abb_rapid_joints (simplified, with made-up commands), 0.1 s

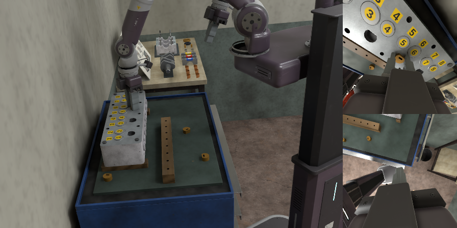R joints -43 18 25 98 37 27 -76, 343 159 272, 2 40 -92, 100 -4 0, 0. L joints 58 37 30 86 0 25 36, 279 536 126, 1 1 -100, 100 6 1, 26. Torso joints 957. Base. Camera -853 950 736, 78 -39 -48, -48 -87 -8
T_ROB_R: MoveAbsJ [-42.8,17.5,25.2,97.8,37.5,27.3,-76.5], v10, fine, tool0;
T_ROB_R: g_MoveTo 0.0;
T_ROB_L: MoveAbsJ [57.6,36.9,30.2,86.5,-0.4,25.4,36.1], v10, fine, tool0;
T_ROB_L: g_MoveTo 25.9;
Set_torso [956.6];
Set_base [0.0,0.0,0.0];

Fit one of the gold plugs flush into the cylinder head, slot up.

T_ROB_R: MoveAbsJ [-42.9,17.7,25.0,97.7,37.2,27.4,-76.2], v10, fine, tool0;
T_ROB_L: MoveAbsJ [57.4,37.6,30.2,86.1,-1.4,25.4,37.2], v30, fine, tool0;
T_ROB_L: g_MoveTo 35.9;
